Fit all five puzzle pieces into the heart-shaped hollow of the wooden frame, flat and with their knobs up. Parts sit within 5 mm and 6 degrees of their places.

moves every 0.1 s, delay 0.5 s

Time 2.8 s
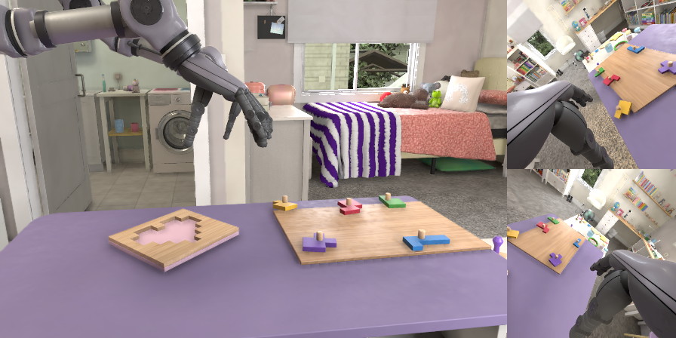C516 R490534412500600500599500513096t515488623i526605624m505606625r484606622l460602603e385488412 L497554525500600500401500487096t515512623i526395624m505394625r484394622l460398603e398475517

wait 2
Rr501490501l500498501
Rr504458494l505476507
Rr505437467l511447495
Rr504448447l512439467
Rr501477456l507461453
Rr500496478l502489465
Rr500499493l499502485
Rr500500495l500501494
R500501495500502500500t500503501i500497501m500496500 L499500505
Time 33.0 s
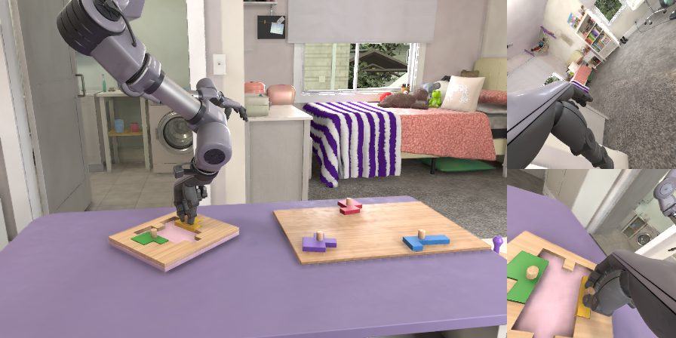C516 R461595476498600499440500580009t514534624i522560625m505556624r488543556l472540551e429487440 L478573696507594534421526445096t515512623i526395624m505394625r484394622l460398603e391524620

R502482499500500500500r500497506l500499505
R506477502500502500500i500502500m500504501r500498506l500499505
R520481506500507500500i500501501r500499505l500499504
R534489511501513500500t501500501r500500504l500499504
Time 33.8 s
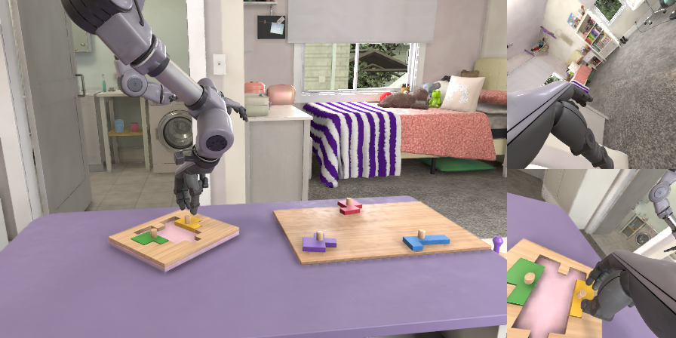C516 R463587476499600499442500582025t514526624i522567625m505566625r489540563l473538556e435478435 L478573696507594534421526445096t515512623i526395624m505394625r484394622l460398603e391524620

R547500514500518499500
R548500514500518499500
R548500515500518499500
R547500515500518499500
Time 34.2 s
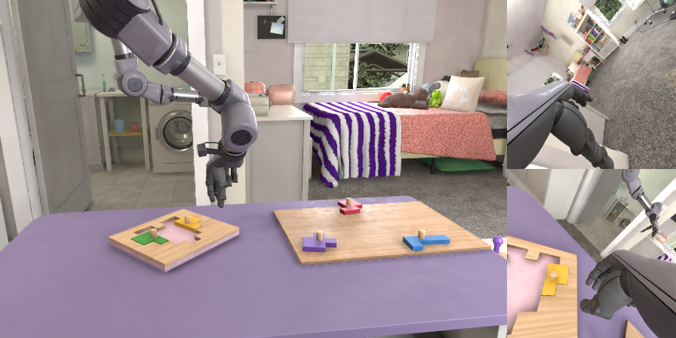C516 R479585481498600499460500592026t515526625i522567625m505567625r489540566l473538559e442479436 L478573696507594534421526445096t515512623i526395624m505394625r484394622l460398603e391524620

R548500514500519499500
R548500514500519499500
R548500515500518499500
R548500515500518499500
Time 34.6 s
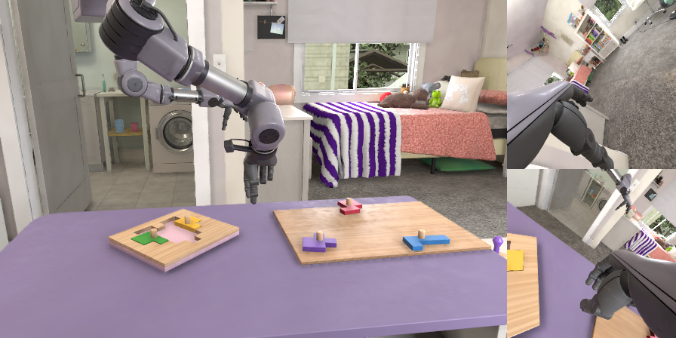C516 R503585488498600500490500599025t515527625i522567625m505567625r489540566l473538559e446489443 L478573696507594534421526445096t515512623i526395624m505394625r484394622l460398603e391524620

R547500514499518499500
R547500514499518499500
R548501515499518499500
R548502515499518499500
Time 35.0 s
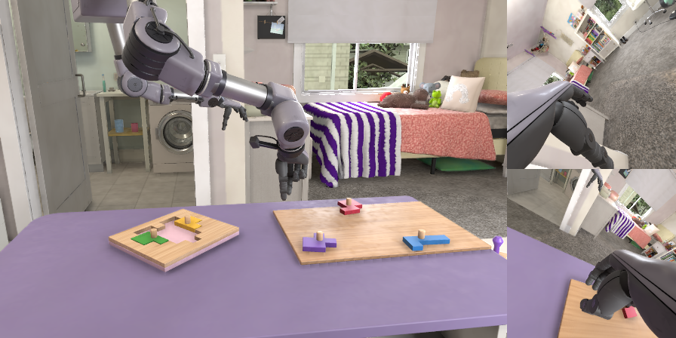C516 R521585494499600501514500599025t515527625i522567625m505567625r489540566l473538559e452498453 L478573696507594534421526445096t515512623i526395624m505394625r484394622l460398603e391524620

R542503513499516499500
R535504511499514499500
R526504508499510499500
R518504505499507499500
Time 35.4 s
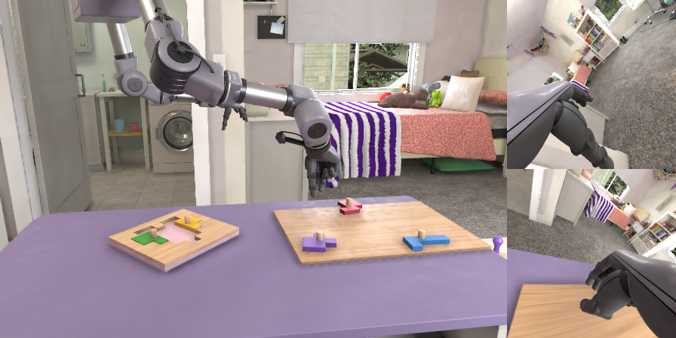C516 R544585501499600501544500590025t515527625i522567625m505567625r489540566l473538559e460506466 L478573696507594534421526445096t515512623i526395624m505394625r484394622l460398603e391524620

R511503502499504499500
R506502501500502499500
hold
hold
